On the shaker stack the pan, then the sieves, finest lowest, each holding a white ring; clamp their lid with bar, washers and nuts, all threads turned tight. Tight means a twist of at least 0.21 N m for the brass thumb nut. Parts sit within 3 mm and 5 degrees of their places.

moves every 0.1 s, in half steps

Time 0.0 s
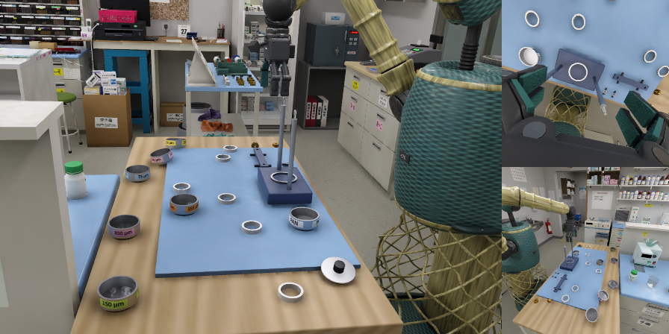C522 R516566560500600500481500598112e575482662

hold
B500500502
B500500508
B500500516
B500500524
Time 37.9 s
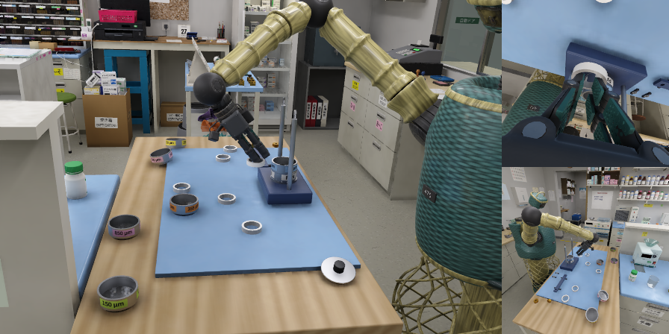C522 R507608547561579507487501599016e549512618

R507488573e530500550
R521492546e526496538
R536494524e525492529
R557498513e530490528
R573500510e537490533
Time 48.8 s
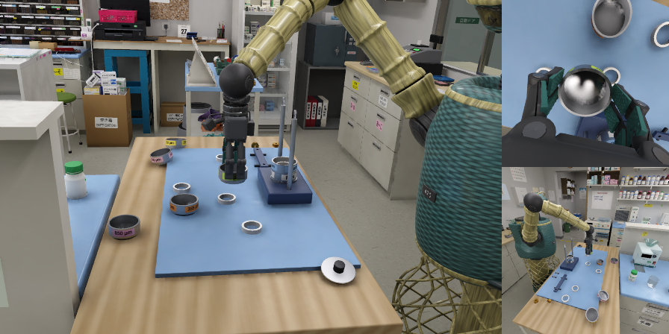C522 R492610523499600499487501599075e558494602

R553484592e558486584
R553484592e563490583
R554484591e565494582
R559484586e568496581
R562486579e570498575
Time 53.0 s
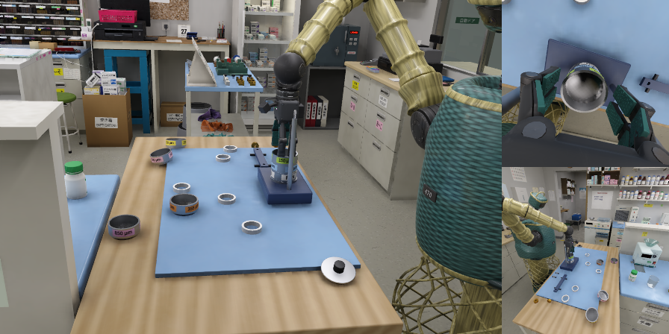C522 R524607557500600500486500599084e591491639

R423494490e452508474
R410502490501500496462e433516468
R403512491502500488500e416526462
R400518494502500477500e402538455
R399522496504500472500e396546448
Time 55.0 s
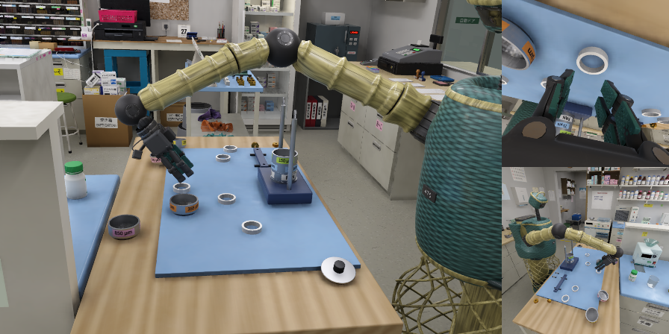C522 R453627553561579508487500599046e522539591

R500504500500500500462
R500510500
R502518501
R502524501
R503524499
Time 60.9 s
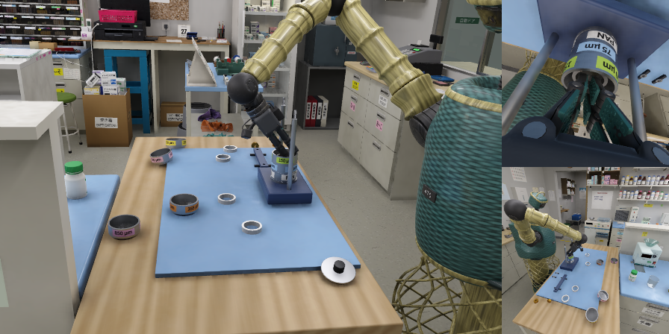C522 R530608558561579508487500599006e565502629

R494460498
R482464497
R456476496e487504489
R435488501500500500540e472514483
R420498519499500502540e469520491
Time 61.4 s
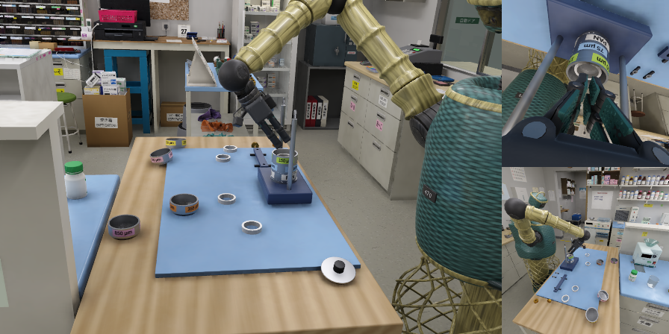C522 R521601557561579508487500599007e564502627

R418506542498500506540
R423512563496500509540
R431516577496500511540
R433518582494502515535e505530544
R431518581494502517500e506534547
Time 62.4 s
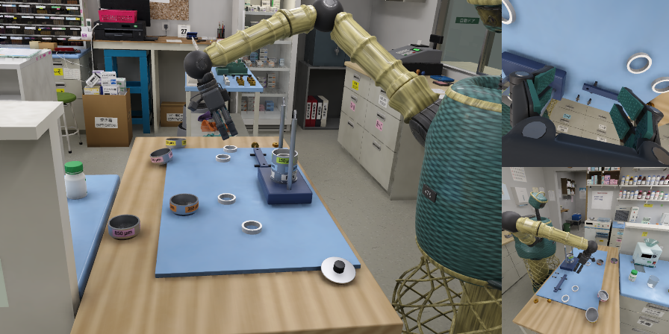C522 R482608595542591498488508599096e562517643

R431518581493502519500e501534530
R431518581493502519500e500536530
R431516581493502519500e498534527
R431518581493502519500e494534521
R431518581493502519500e493536519
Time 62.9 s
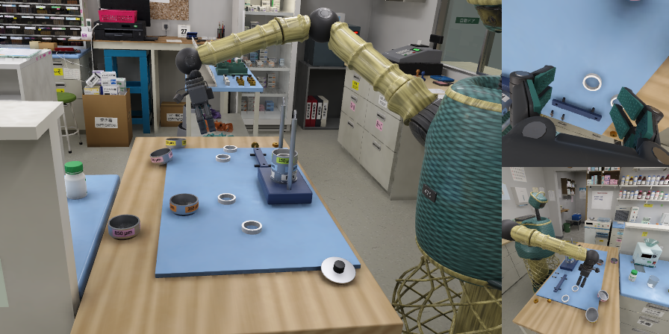C522 R463613617527596490489514598096e561527650

R432518579495502519500e491538518
R432516579495502519500e486538514
R431516581494500517500e482542508
R431518581494500517500
R432522579496502518500
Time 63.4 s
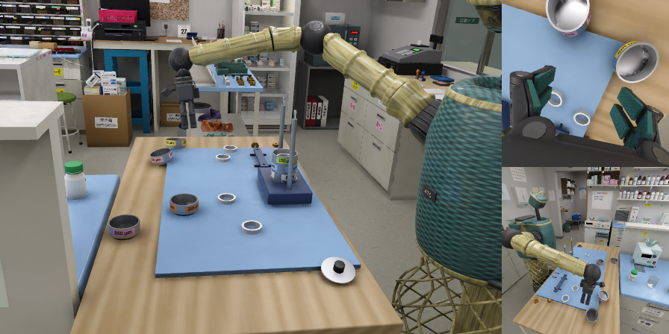C522 R445617639513598483487519597096e556538652

R436524574496502516500
R444530562495502513500
R455534545496502511500
R473534526
R488526508
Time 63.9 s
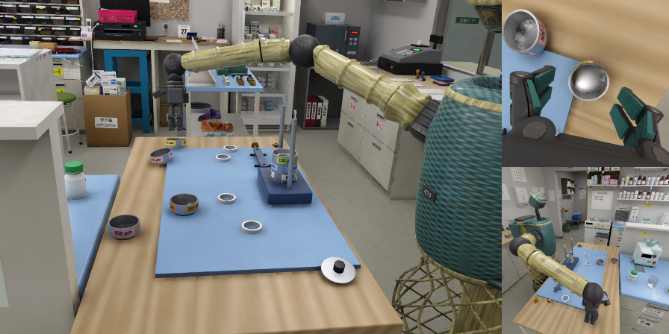C522 R431626654503598478487522597096e548549650

R496514499
hold
R501498498
hold
R502502501500500500496
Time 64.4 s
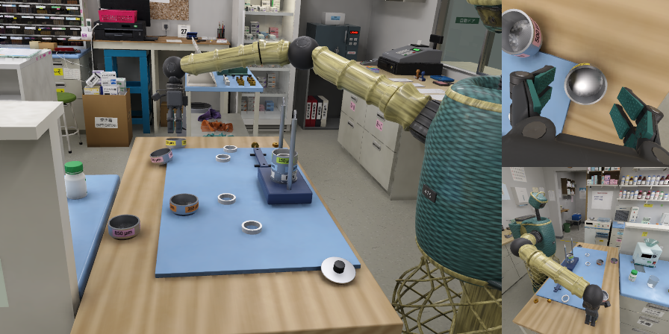C522 R431627654503598479487521597096e547550649

R503512497
R504522495
R504528495
R504530495e499516508
R502524494
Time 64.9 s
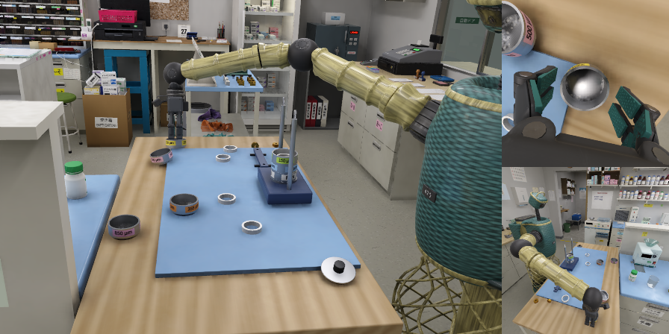C522 R432634653503598479487521597092e547552651

R502516494
R500506494
R501502496
hold
R503498499501500498475
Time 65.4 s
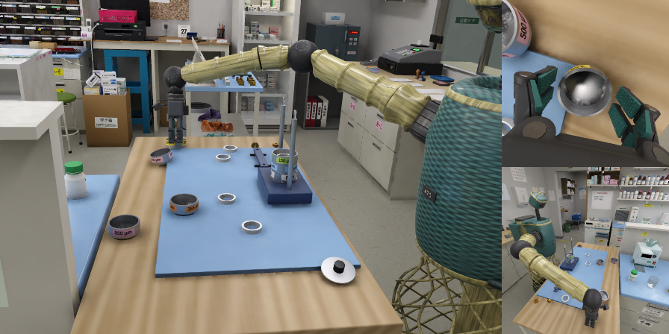C522 R432636652503598479487521597092e547553651

R501498498
hold
hold
R501496498
R503482499
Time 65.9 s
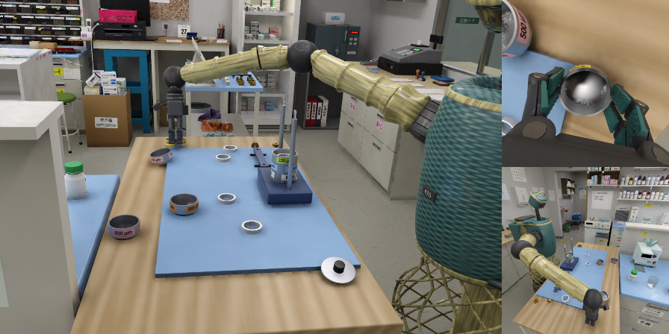C522 R432636652504598479487521597074e546553650

R508462495
R522444476502500501500
R535438453504500501500
R548444430
R555454416504500500500e551450523
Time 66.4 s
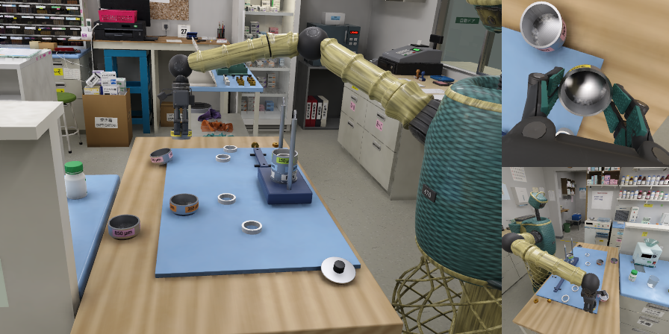C522 R440623641502598481487519597074e555542654

R560464409504498500500
R558470409504498500500
R560474409503500499500
R559474407504500500500e533460502
R559472405504500500500
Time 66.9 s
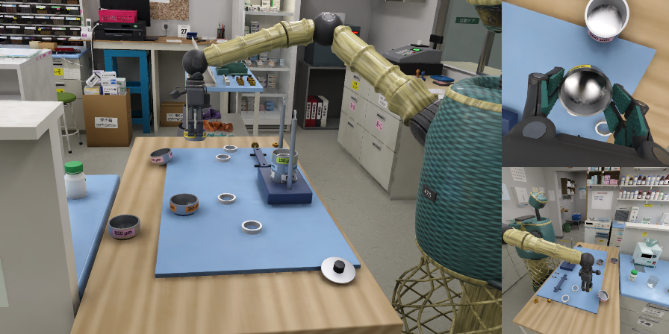C522 R456616617501599486486514598074e566529657

R559472405504500500500
R560474407504500500500e522458487
R560472407504500500500e519460484
R559472407504500500500e515458478
R559472407504500500500e512454473
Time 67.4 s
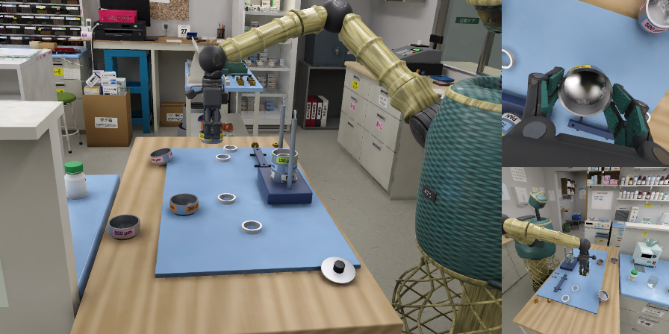C522 R472609592501600491487509599074e572517653

R559474407504500500500e510454467
R559472407504500500500e509454465
R560472407504500500500e508456462
R562474410504500500500e511454459
R568476415504500500500e516456463
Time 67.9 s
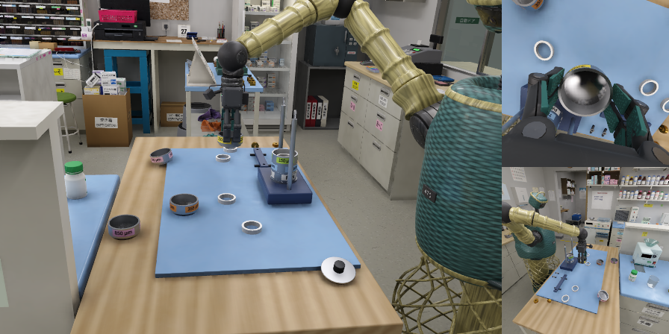C522 R488602568500600497487503599074e575504643

R578476423504500500500e522458470
R591480440
R597486457503498499500
R592490477e547476507
R580494492503500499500e543486516
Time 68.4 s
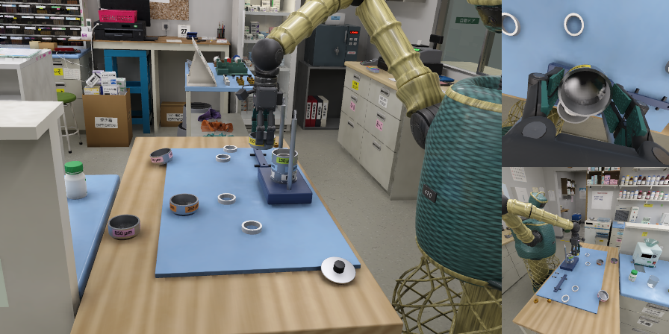C522 R512598556499600500486500599074e585494638

R558496500
R537498503
R519500501
hold
hold
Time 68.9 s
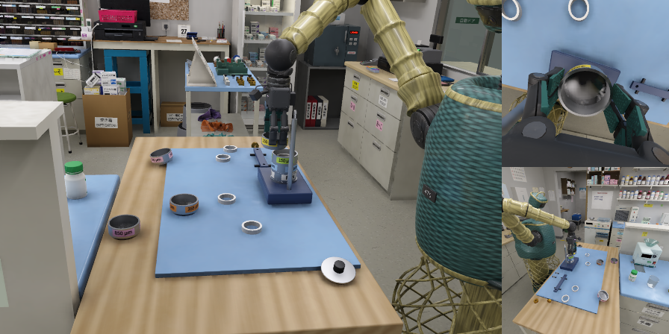C522 R519598556500600500486500599074e591493641

hold
R519500501499500504500e518504515
R537502503499500508500e526516538
R543508505498500510500e519532552
R532518506499500508500e504540551
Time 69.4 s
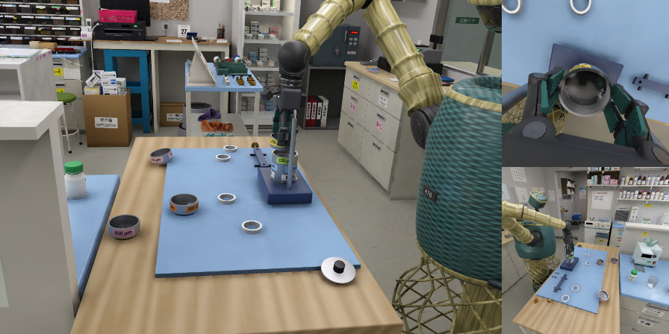C522 R526600557494600499487500599074e594497647

R515522501499500504500e492538538
R504516500499500502500e487530523
R504508500e487524518
R506504500e491524518
R504502500e491524518
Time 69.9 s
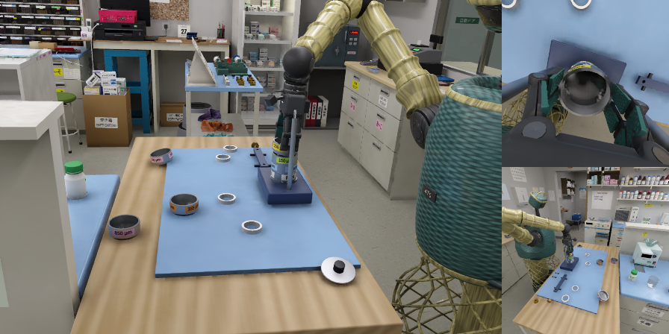C522 R528603558493600499486500599074e592505654

R503504499e490522515
R501504498500500494500e485512505
R499506497502500490500e482506496
R496506499501500492500
R496506499500500494500
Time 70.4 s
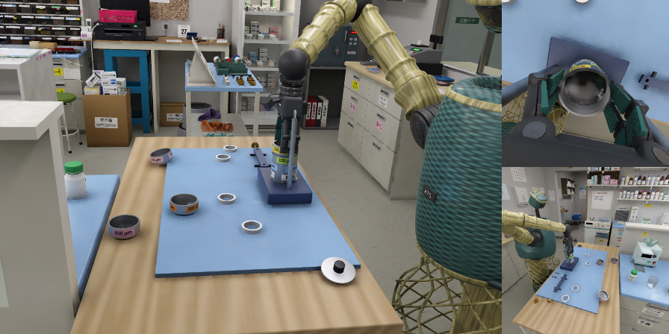C522 R528605558498600499486500599074e588508655

R498502499501500496500
hold
hold
R501500498500500500510
R500500500
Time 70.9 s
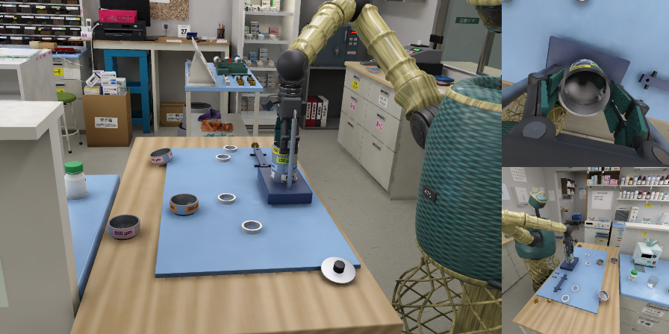C522 R527605558500600500486500599081e587508654

hold
hold
R501490498
R498476499e504506508
R484470496e488522515
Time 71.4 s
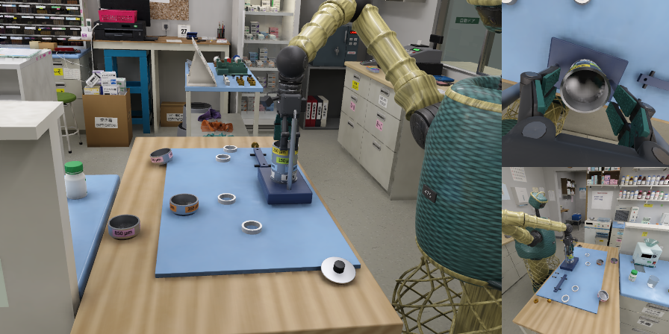C522 R527602557500600500486500599085e587508655

R462476494e473522503
R439486492e466506483
R423490488e461494468
R424494486501500498461e456492462
R437498487501500496500e458496465
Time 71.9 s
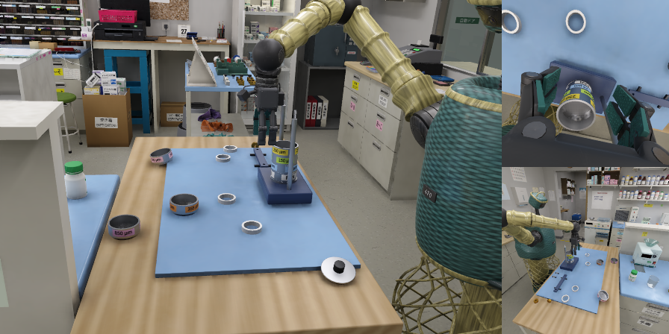C522 R509599555501600500487500599077e578510650

R455506479501500492500
R471512459500500487500
R482522434503500482500
R490530413505500476500e421496408
R497536401505500470500e412508399
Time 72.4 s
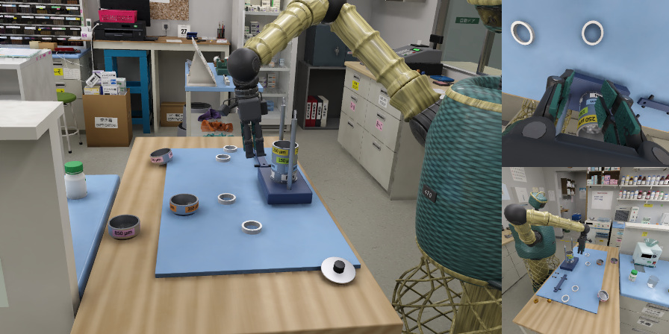C522 R503604539519598503486499599046e562508633

R502538398504500467500e411518396
R506538398502500467500e415526396
R506538398503500465500e418536394
R506540398504500465500e422544394
R505544401503500469500e429552399
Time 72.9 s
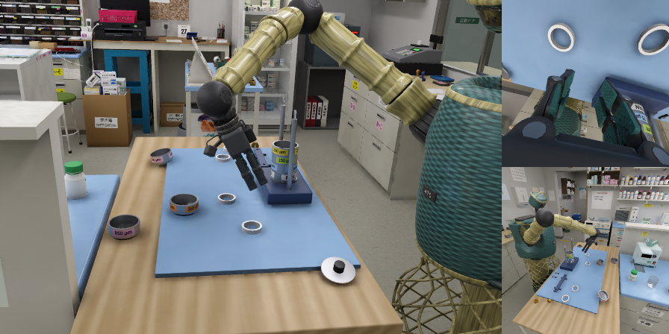C522 R504615512548587507486499599046e539516603

R505546412502500473500e439554411
R505548429502500477500e449554425
R504544450501502485500e464544448
R502538473500502494500e478530473
R502522490
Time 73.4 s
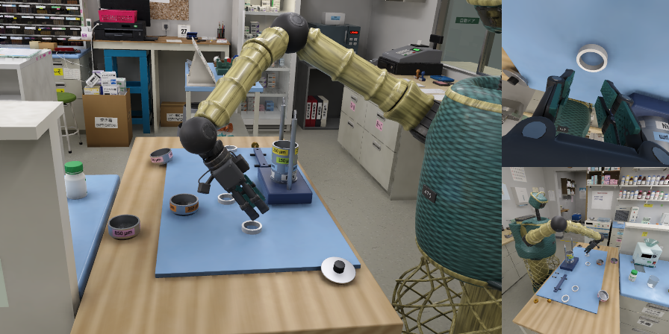C522 R505626497561579509486499599046e527528585

hold
R500502500
hold
hold
hold
R502506501500500500462
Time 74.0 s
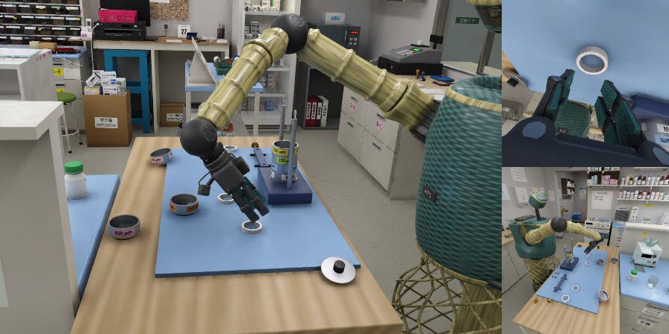C522 R505627497561579508487500599046e527528585

R502516501
R501522498
R501524498
R502524501
R502522501
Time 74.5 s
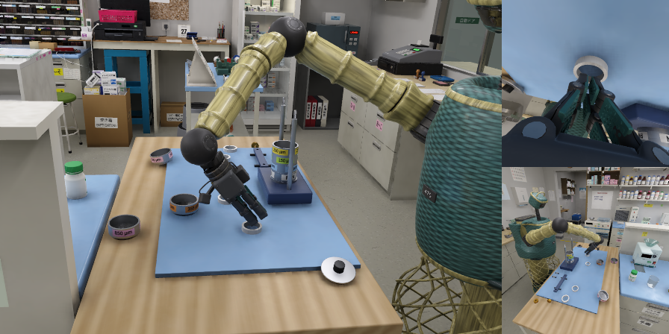C522 R506633497561579508487500599005e525531584

R500518500
R500512500
R500506500
R500502500500500500512
hold
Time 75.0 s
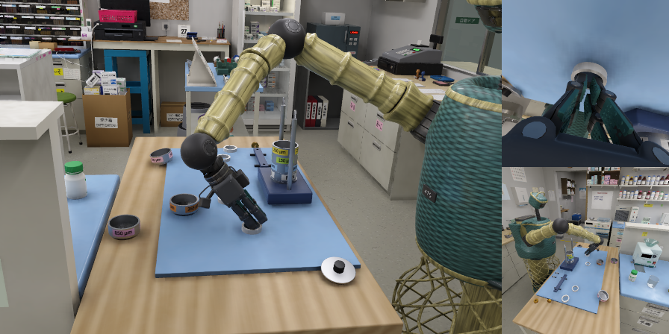C522 R506635497561579508487500599015e525532584

hold
hold
R500496500
R501482503e503496510
R501462509
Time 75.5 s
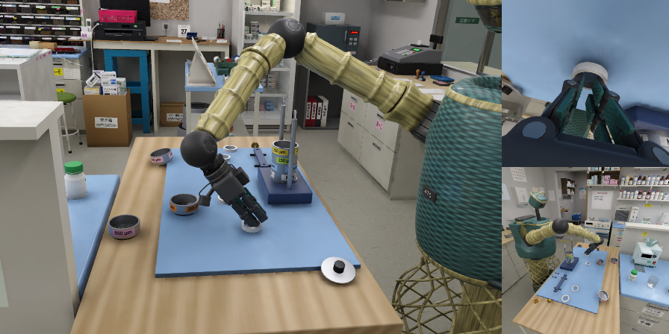C522 R506633498561579508487500599016e525532585

R500444528
R500434547
R498432568e532468563
R499434583e536472575
R497438593e538476581
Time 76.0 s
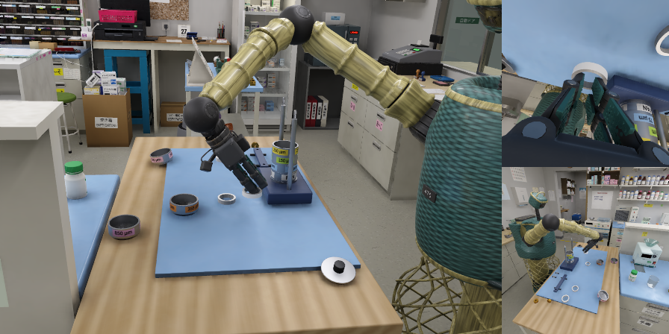C522 R505615514561579508487500599016e533523599

R498442597e541478579
R498446597e542482576
R498446597e543484574
R499446598e545486573
R502448597e546490571
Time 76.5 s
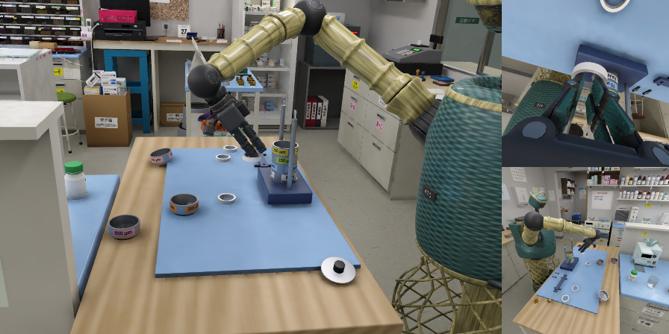C522 R505601541561579507487501599016e545518620

R508454586e544494564
R515462574e543494557
R526474550e534494545
R539484527e530494535
R556494515e532494533
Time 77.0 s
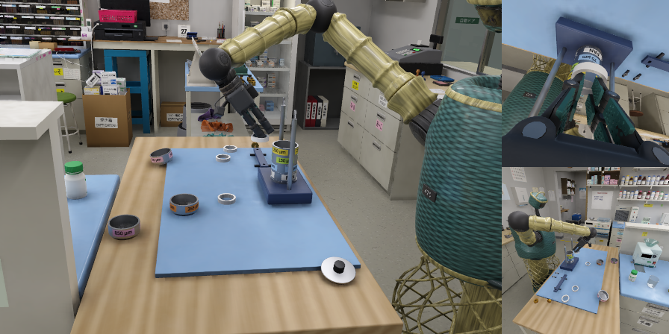C522 R512593555561579508487500599016e555517635

R571500510e537496537
R577504510e536498539
R571508510e533500538
R549518506e518506526
R527528502
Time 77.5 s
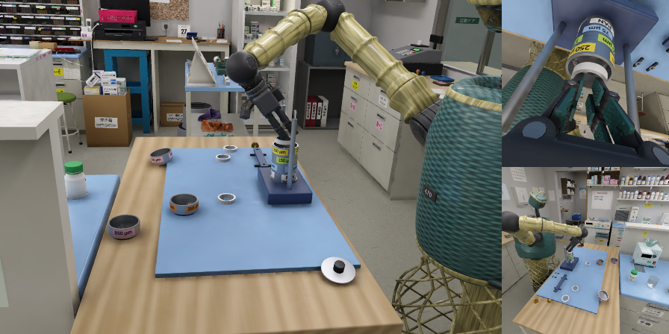C522 R529596558561579508487500599016e564516644

R509534499
R503530499
R500518500
R500506500
hold
hold
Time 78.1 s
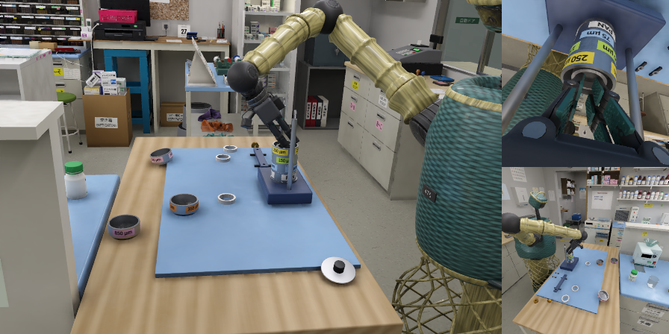C522 R529602558561579508487500599016e563518645

R501504496
R501510496
R501510496
hold
hold
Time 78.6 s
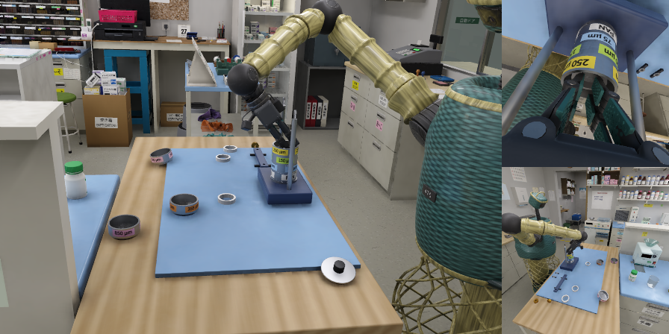C522 R529603558561579508487500599016e562518644

R500500500500500500492
hold
hold
hold
R501496498
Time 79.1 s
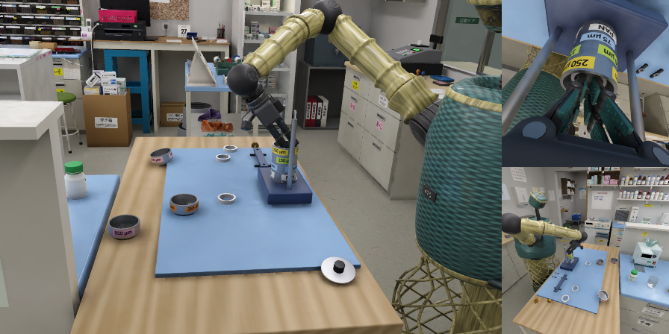C522 R529603558561579508487500599008e562518644

R501482498
R499468497e508494501
R493460497500500500503e507492498
R482464497500500500503e501490492
R460476492e485492477
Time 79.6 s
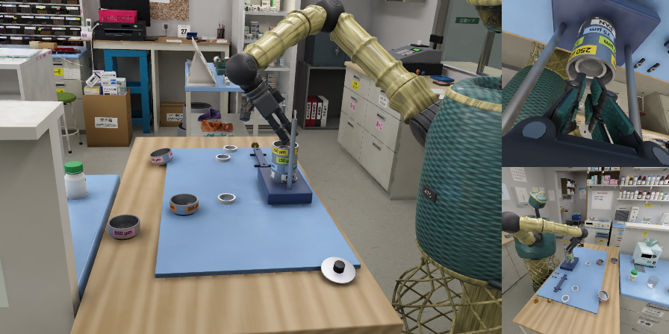C522 R527596557561579508487500599011e564516644

R435490484500500500540e467498462
R418506474500500504540e455502449
R409518464500500511540e451502443
R412528454497498518540e453504444
R413536448497500525540e460504448
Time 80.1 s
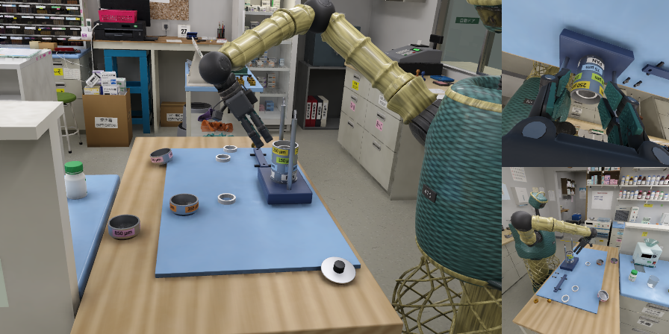C522 R506598550555583508486500599066e552517631

R413538446496500528530e465502451
R413538446494500532500e470502455
R415540447496500535500e473504458
R415540447496500535500e474504456
R413538446496500535500e474504456
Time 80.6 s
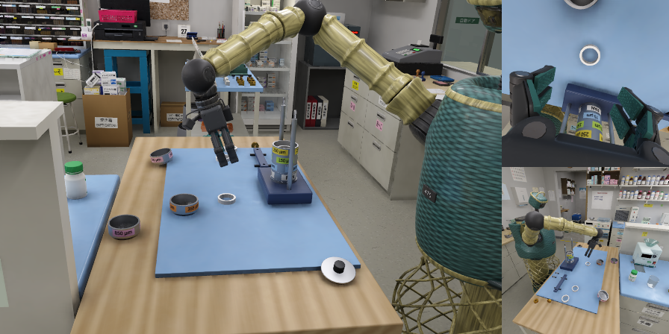C522 R483608536531595505486500599096e543518617

R412538444496500535500e474508456
R417542448494500534500e474510456
R422546452495500530500e475512459
R434548458496500526500e475516463
R450546468497500520500
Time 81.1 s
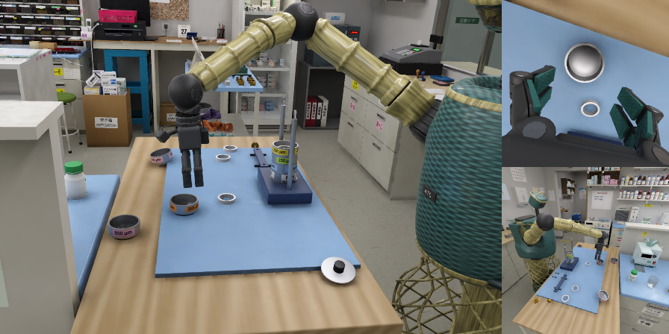C522 R462620522506600501486499599096e536521605

R471540481498500512500
R486528491
R495516496499500504500
hold
hold
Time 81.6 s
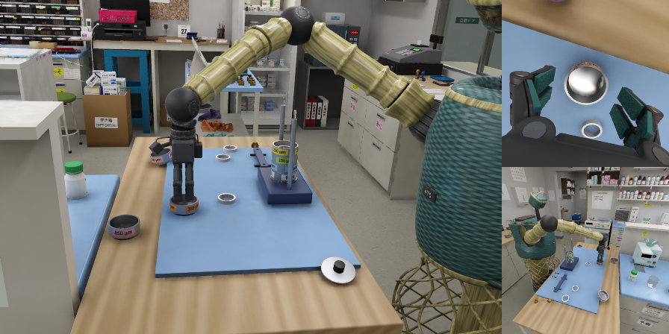C522 R457627520500600500486500599096e533524602

hold
R499512502500500500496
R501524503
R501532503
R500530500e490516503
